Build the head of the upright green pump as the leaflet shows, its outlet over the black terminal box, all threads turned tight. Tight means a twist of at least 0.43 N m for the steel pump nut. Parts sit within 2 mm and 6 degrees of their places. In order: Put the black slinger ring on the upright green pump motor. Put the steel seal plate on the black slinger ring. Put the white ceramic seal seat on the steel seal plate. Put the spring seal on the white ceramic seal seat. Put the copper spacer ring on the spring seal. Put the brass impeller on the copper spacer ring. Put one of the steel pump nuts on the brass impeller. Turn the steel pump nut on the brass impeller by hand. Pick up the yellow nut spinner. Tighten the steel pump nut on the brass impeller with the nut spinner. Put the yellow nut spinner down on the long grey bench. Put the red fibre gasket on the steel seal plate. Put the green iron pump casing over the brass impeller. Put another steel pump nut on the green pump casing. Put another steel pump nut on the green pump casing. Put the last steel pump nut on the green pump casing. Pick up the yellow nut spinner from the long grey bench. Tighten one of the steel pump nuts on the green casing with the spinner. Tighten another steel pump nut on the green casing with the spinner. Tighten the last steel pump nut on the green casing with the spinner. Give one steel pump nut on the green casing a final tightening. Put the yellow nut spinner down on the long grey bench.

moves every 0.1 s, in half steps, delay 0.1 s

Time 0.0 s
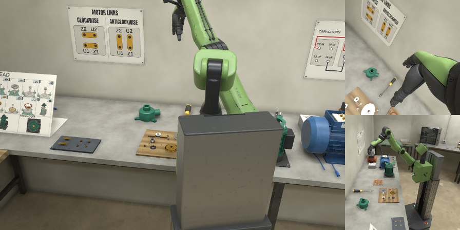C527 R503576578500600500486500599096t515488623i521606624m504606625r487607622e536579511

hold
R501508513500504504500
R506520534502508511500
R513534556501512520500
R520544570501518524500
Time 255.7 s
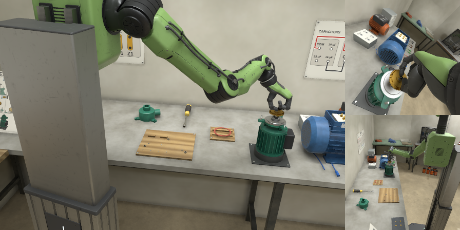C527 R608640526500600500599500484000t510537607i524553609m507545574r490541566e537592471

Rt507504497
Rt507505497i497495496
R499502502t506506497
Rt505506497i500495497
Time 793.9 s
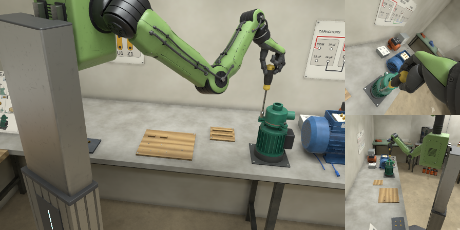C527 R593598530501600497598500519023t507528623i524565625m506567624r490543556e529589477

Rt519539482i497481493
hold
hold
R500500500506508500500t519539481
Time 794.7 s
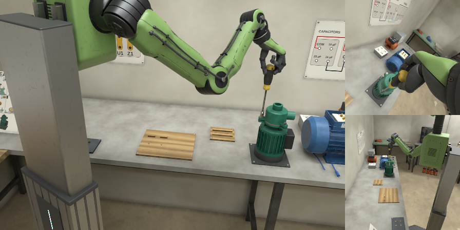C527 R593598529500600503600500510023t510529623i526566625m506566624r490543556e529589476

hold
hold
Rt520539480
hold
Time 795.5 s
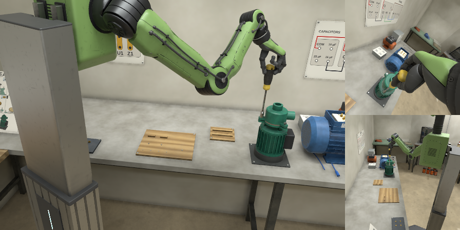C527 R593598529500600506600500505025t511527624i524567625m506566624r490543556e529589476

R499500504476462495500t500498500i500504500m500504500
R498500506465444491500t502495500i500504500m500505500r500499503
R497500507466442489500t503496500i499502500r500499505
R495500507476458491500t504498501i499500500m500501501r500499505
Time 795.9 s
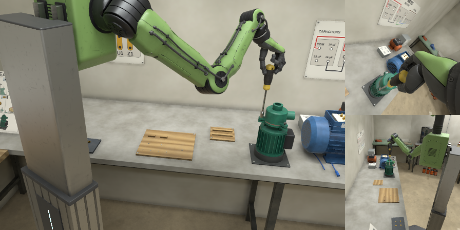C527 R593598529504599490595500531033t510524624i525572626m506571625r490542556e529589477

R494500504482468491500m500499501r500499506
R495502502480462486500t502501500r500499505
R497502503482466487500r500499504
R497500501490482494500
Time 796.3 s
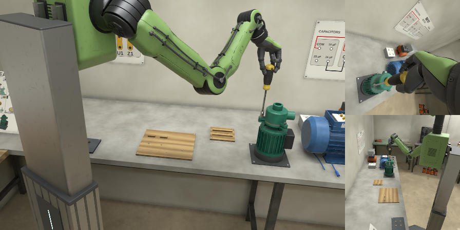C527 R593598530517596476582500558035t514522625i524572626m506572625r490541564e528590478

hold
Rr500500501
hold
Rt500504500i500494500m500495500
hold
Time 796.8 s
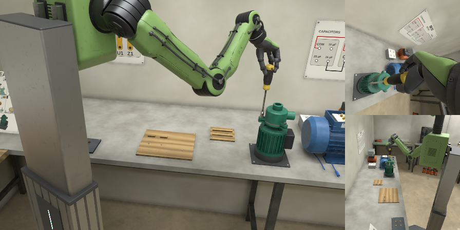C527 R592598530522594473577501564034t515522624i524572626m506571625r490540566e527591477

Ri500494500m500495500
Rt500499500i500499499m500494500
Rt501507499i499494499m500497499
Rt502524493i498487496m500491495r500500497
Rt504538485i498481494m500485492
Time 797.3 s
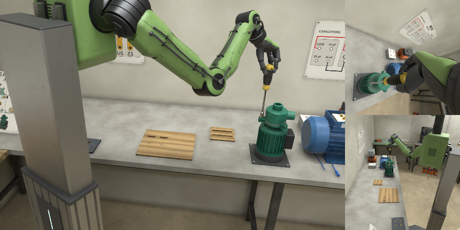C527 R592598530522594473577500564029t515522625i524567626m506565626r490540566e527591477

Rt503531489i498484495m500488494r500500497
R500500500502504501500t503529490m499488495r500500497
R500500500505510504500r500500497
R503500499509516505500r500500497
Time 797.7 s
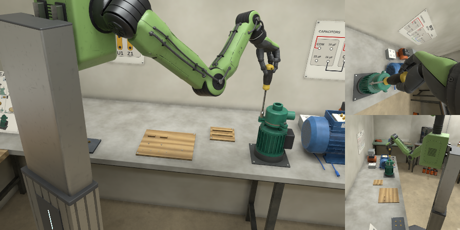C527 R592598530521594474577500563026t515525624i524567626m506565625r490540562e527591477

R503500499512522507500
R503500497514526509500t504529490r500501497
R503500497515528510500t506533488i498482494m500486494
R503500497516530508500t508536485i497480493m500483493r500501498
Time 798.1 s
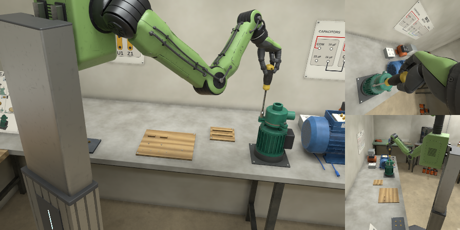C527 R593598530513597479586500552026t512525624i524566626m506565625r490541559e528589478

R501500496517530506500t510540482i497479492m499481492r500501498
R501500496517528506500
R501500496517528506500t513540482r500501499
R501500496515526506500t514541482
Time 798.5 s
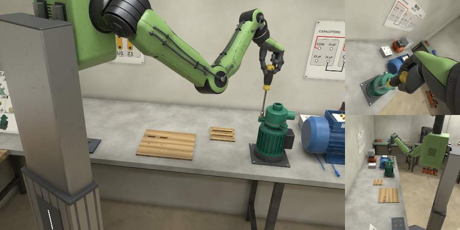C527 R593598530505599489594499533024t509525624i525564625m506566625r490542556e529589478

R499500497513522505500
R499500497509516504500
Rt517540482
hold
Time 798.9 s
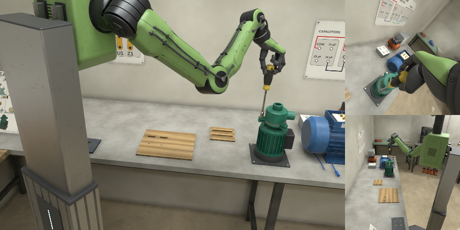C527 R593598529500600497598500518023t507527623i526564625m505566625r490543556e529589477

hold
R500500500506510500500t518540481i494480492
R501500498511518500500
R499500497513520501500t520540481
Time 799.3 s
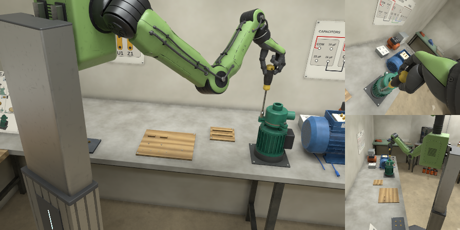C527 R593598529500600500599500514023t508527623i525564625m505566625r490543556e529589476

R499500497513520501500
R501500498508514501500
hold
R500500500502504501500t521540481i496478491
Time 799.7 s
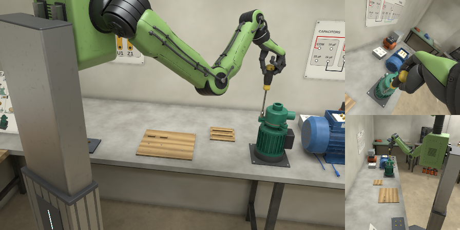C527 R593598529500600507600500505023t508527623i525565626m504566625r490543556e529589476

hold
hold
Rt519539482m501482492
R500500500500498500500t510520495i497489497m500491497
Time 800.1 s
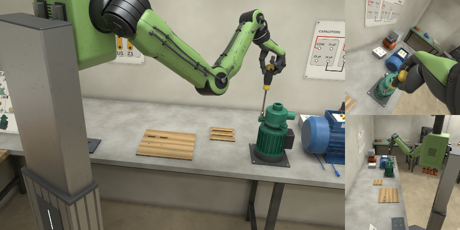C527 R593598529500600507600500504023t511527624i526565626m505566625r490543556e529589476

R502500501496494500500t499500500i499500500m499500500
R501500503489484500500t498499500i500501500m499502500
R499500504482472497500t499498499i500503499m500503500
R498500506471454493500t500497499i500504499m500504500
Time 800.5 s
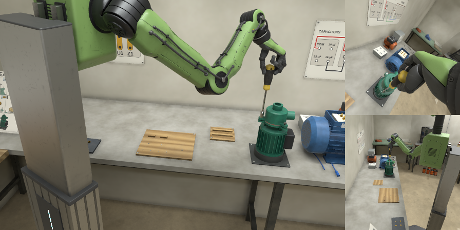C527 R593598529500600503600500510027t510524624i526566626m504567625r490543556e530589476

R497500507466440489500t502496500i499506500m501505501r500499503
R495498507470450489500t503498500i498504500m501505500r500499505
R494500504479466492500t504500501i498501500m501501500r500499505
R495502502481466488500m501499500r500499506
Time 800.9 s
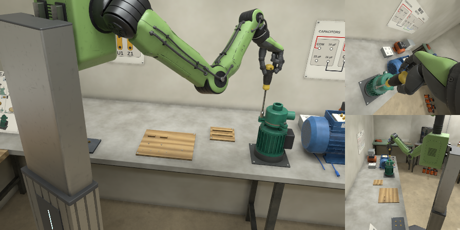C527 R593598530509598483590500544036t512521624i525572626m505573625r490542559e529589478

R496502505480462486500r500499505
R497500503485472490500t501501500
hold
Rr500500501
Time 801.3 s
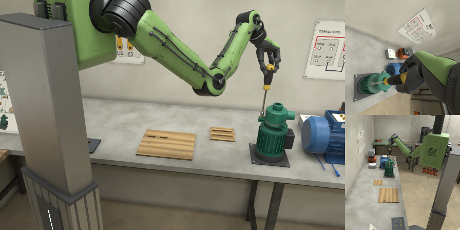C527 R593598530522594474577500564035t514522624i524571625m506572625r490540565e527591477

hold
Rt501503500i500496500m500496500
Rt500504500i500495500m500495500
Rt500504500i500495500m500495500
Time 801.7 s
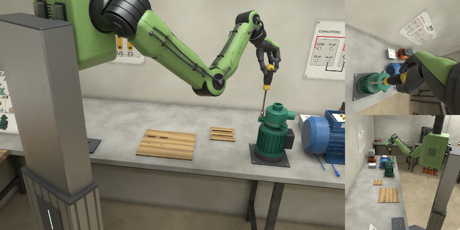C527 R593598530522594473577500564033t515523624i524571625m506571625r490540566e527591477

Rt500499500i499500500m500495500
Rm500495500
Rt501502500i500498500m500500499
Rt502519496i499490498m500495497r500500499
